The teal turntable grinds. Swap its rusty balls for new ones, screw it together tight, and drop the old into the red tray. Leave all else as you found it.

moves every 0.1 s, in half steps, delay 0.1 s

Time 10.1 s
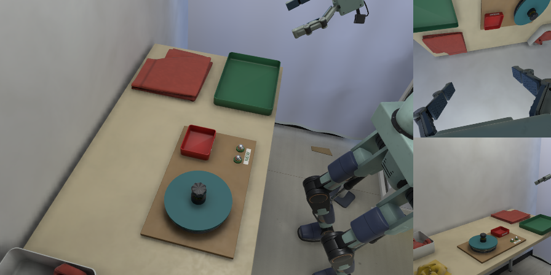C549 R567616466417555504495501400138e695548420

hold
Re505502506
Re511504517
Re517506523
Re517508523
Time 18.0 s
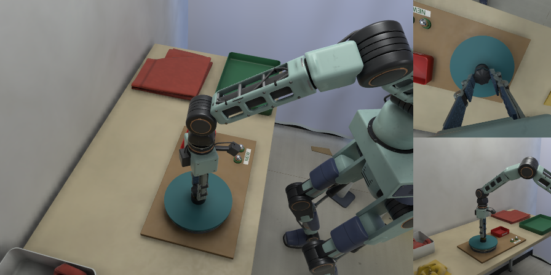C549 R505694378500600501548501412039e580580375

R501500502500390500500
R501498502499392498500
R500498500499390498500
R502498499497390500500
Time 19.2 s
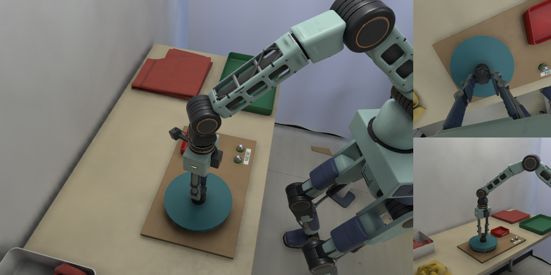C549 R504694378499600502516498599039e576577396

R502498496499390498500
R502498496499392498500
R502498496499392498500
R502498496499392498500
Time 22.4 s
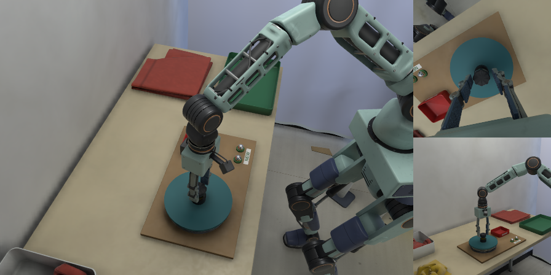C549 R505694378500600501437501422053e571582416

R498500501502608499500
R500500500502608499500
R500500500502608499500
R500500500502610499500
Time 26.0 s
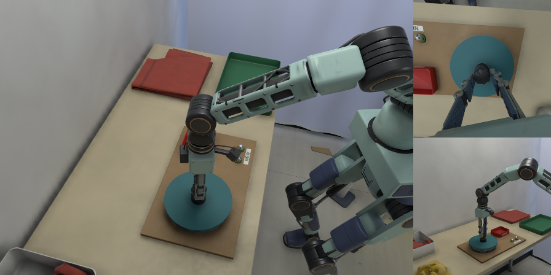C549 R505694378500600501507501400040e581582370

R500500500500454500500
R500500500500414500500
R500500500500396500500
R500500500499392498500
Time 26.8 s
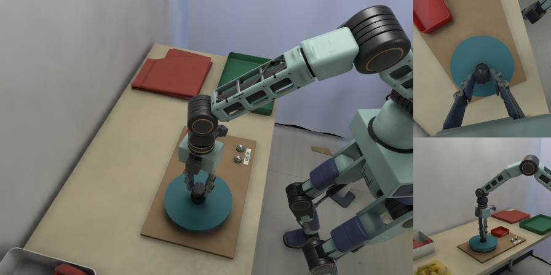C549 R505694378500600502597501477040e579578382

R500498500499390498500
R500498500499390498500
R498498501499392498500
R498498501499394498500
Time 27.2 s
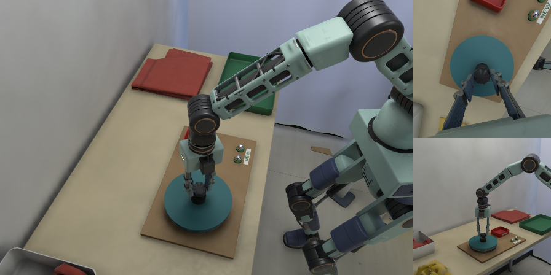C549 R505694378500600501588500547040e578577387

R498496501500392500500
R498496501500392500500
R498496501500390500500
R497496500500392500500
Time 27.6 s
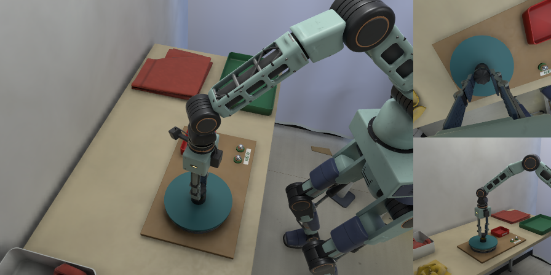C549 R505694378500600502516498599040e576577396

R497496500500392500500
R497496500498390501500
R497496500498392501500
R499496498498392501500
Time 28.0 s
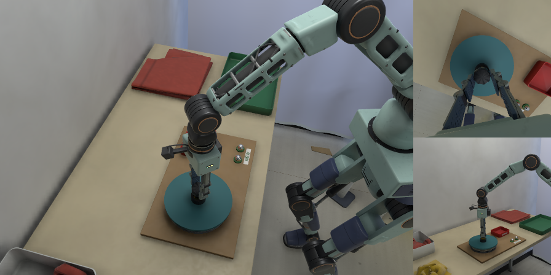C549 R504694378500600502438498579040e574577402

R499496498497392500500
R499496498499392498500
R499496498499392498500
R499494498499392498500
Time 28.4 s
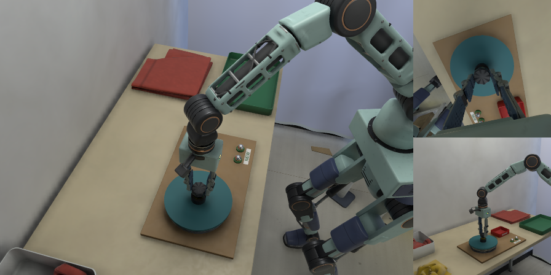C549 R504694379499600503400499508040e573579409

R499494498499392498500
R499494498499390498500
R500494500499392498500
R500494500499392498500
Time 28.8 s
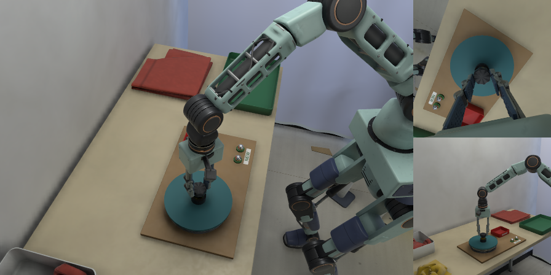C549 R504694379499600503420501441040e571581414

R500494500499392498500
R500494500500392500500
R500494500500392500500
R500494500500398500500
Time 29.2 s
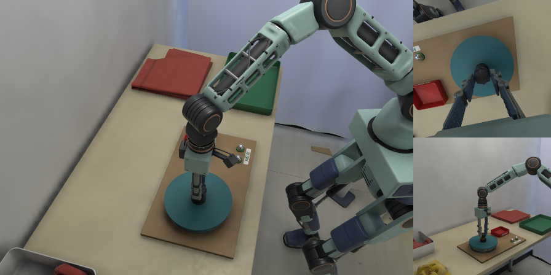C549 R504694378499600502499502400040e569586422

R500494500500438500500e497514521
R500494500500478500500
hold
hold
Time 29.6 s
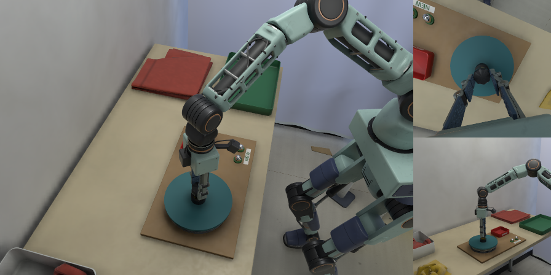C549 R504694378499600502537502407040e569588425

R501494502500502500512
hold
hold
hold
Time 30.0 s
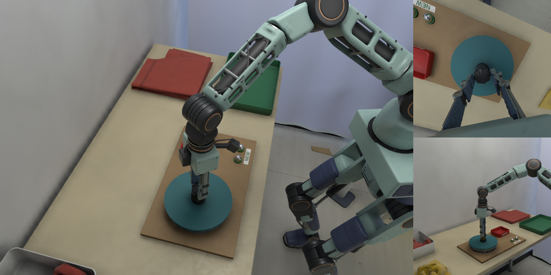C549 R504693379499600502536503407052e569588425

R502502499500508500500
R502502499500546500500
R502502499500586500500
R500502500500604500500
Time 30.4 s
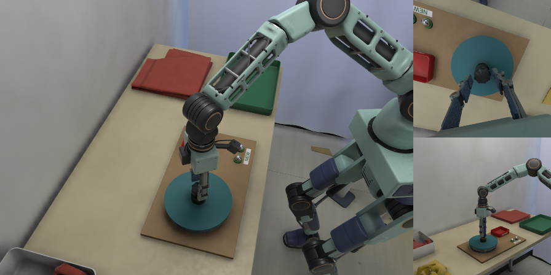C549 R504693379499600502513502401052e569586422

R500500500500608500500
R500500500502610499500
R500500500500608500500
R500500500500608500500
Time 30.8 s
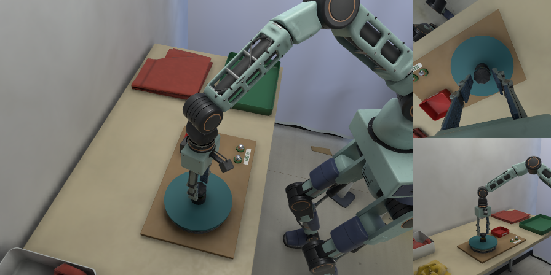C549 R504693378499600502437501423052e571582416

R501500502500608500500
R500500500502608499500
R502500499502608499500
R499500498500608500500
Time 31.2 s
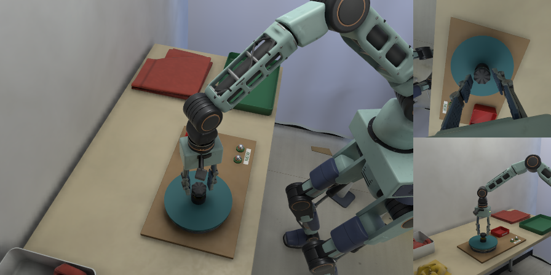C549 R504693379500600502400500493052e573579409

R500500500500610500500e506492476
R500500500500608500500
R502500499500608500500
R502500499502608499500
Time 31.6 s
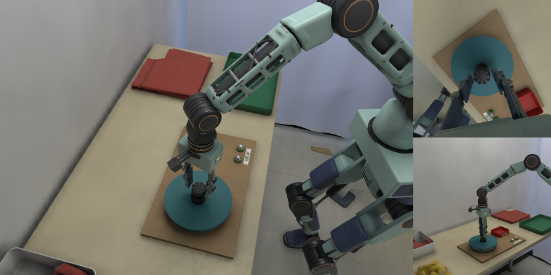C549 R504693378500600501428499569052e574577403

R500500500502608499500
R500500500500608500500
R500500500500608500500
R500502500502608499500
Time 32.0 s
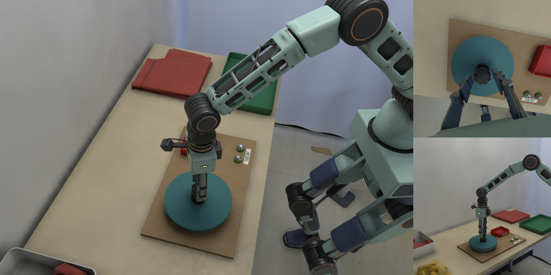C549 R504693378500600501501499600052e576576396

R500502500502608499500
R500500500503608500500
R500500500501608502500
R500502500500608500500
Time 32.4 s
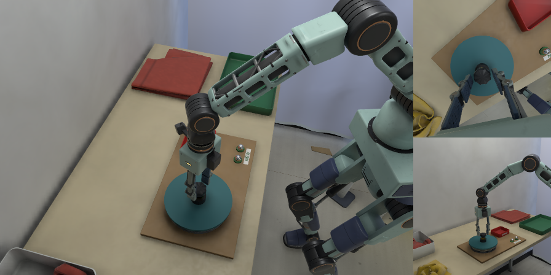C549 R504693378500600502574499567052e578577388

R501502502500608500500
R500500500500608500500
R502500499502608499500
R500500500502610499500
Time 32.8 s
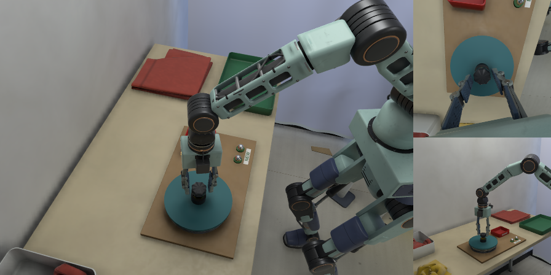C549 R505693378500600501600500491052e579578381

R498500501501608502500
R498500501501608502500e505508475
R500502500500608500500
R500502500500608500500
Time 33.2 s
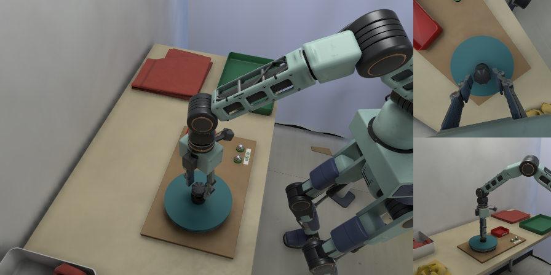C549 R505693378500600501569501428052e580579376

R500500500502600499500
R500500500502562499500
hold
hold
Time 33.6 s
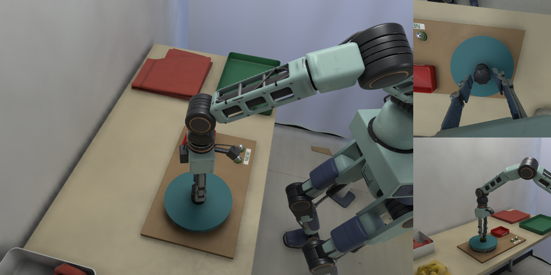C549 R505693378500600501507501400052e581582371

hold
R500500500500500500475
hold
hold
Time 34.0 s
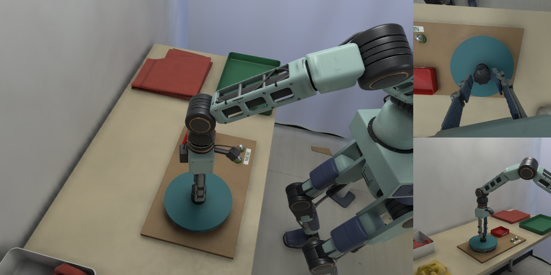C549 R505693378500600501507501400041e581582371

hold
hold
hold
R500500500500474500500
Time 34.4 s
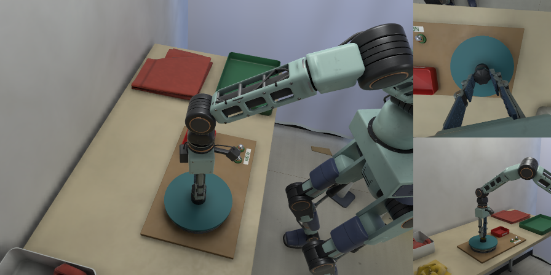C549 R505693378500600501507501400039e581582371

R500500500500432500500
R500500500498402501500
R500498500498392501500
R500498500500392500500
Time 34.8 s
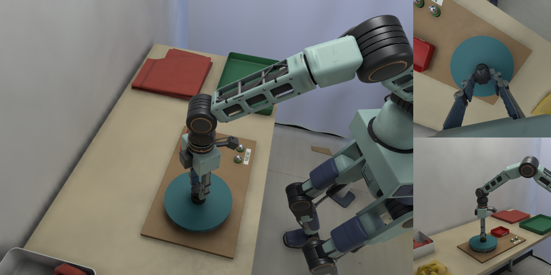C549 R505693378500600501566501425039e580580376

R500498500499392498500
R500498500497390500500
R500498500497390500500
R500498500499392498500
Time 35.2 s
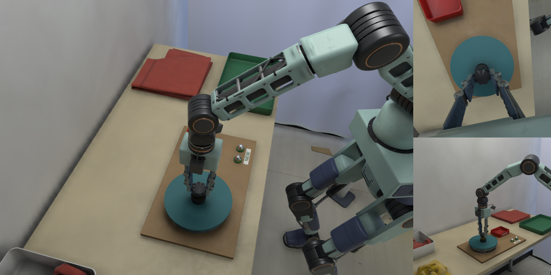C549 R505693378500600502600500497039e579577383

R500498500499392498500
R500498500499392498500
R500498500499390498500
R500496500499392498500
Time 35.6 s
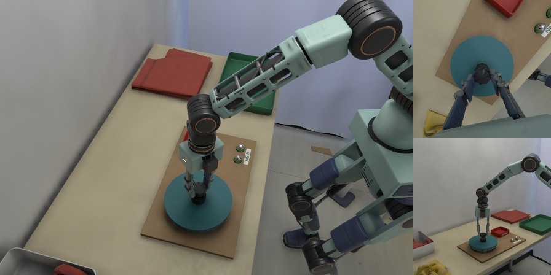C549 R505693378499600502570499572039e577576390

R500496500499392498500
R500496500499392498500
R500496500500392500500
R500496500500392500500
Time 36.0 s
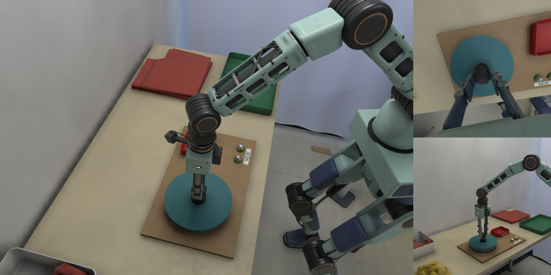C549 R504693378499600502495498600039e576576397

R500496500499392498500
R500496500500392500500
R500496500500392500500
R500496500499390498500
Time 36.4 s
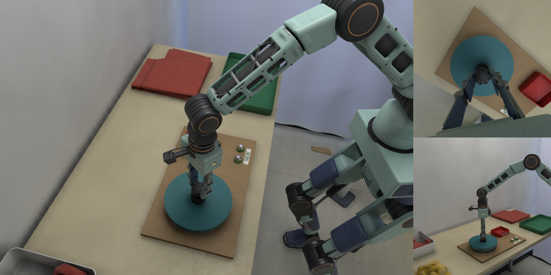C549 R504693378500600502424498564039e574578403

R500496500500392500500
R500496500500392500500
R500496500499392498500
R500494500499392498500
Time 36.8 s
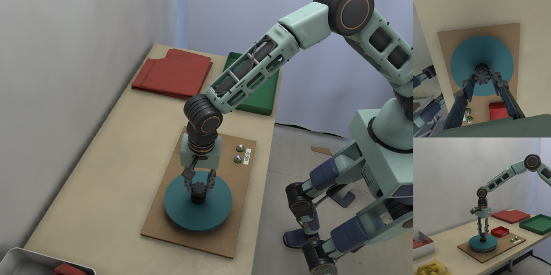C549 R504693378499600502401500488039e573579410

R500494500499392498500
R500494500499392498500
R500494500499392498500
R500494500499392498500
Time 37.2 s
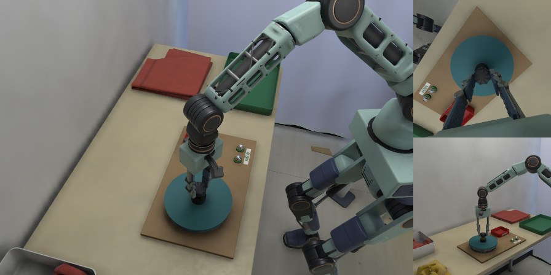C549 R504694378499600502433501425039e571581415

R500494500500392500500
R500494500500392500500
R500494500500390500500
R500494500500416500500e494518526
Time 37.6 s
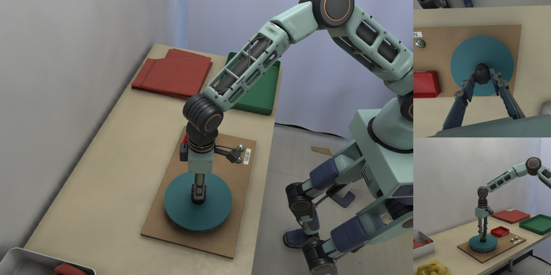C549 R504694378499600502520502402039e569586423

R500494500500460500500
hold
hold
R500494500500500500513
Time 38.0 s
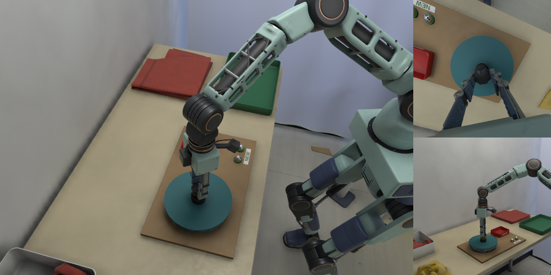C549 R504694378499600502537502407039e569588425

hold
hold
hold
R501502502502508499500
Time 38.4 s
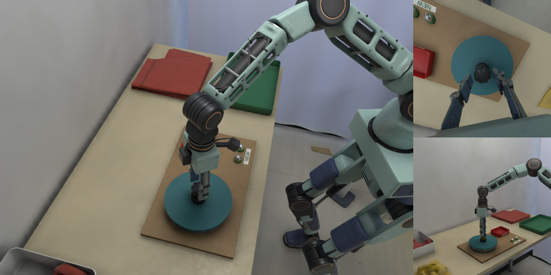C549 R504693379499600502537503407053e569587425

R501502502500546500500
R502502499500588500500
R502502499500604500500
R500500500500608500500
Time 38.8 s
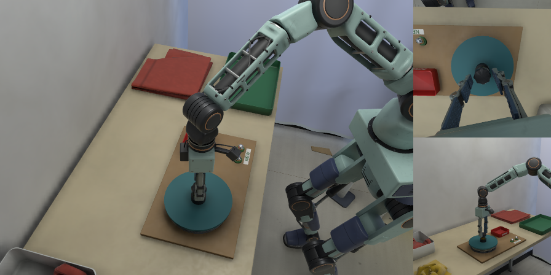C549 R504693378499600502483502401053e570584420

R501500502500608500500
R500500500500608500500
R500500500500610500500
R500500500500608500500
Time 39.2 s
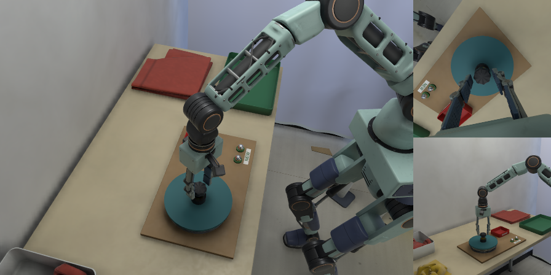C549 R504693379499600502416500445053e572581414

R500500500502608499500
R500500500502608499500
R499500498500608500500e506492476
R500500500500608500500
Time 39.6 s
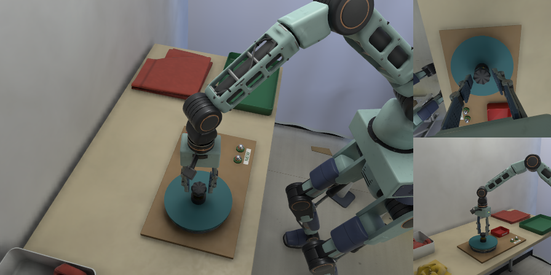C549 R504693378500600502401499515053e573579409

R501500502500606500500
R502500499500606500500
R502500499500608500500
R500500500502610499500
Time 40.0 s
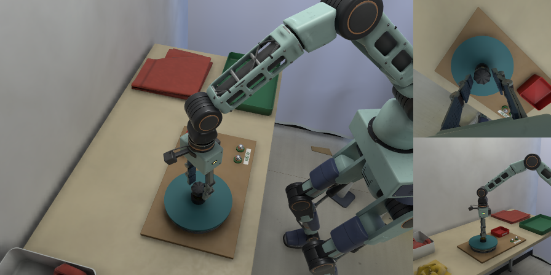C549 R504693378499600501451499587053e575577401

R500500500502610499500
R500500500500608500500
R500500500500608500500
R500500500500606500500
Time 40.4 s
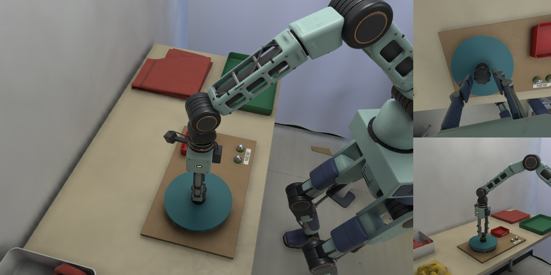C549 R504693378500600501522499597053e576576395

R500502500502606499500
R500502500502610499500
R500500500500608500500
R500500500501608502500
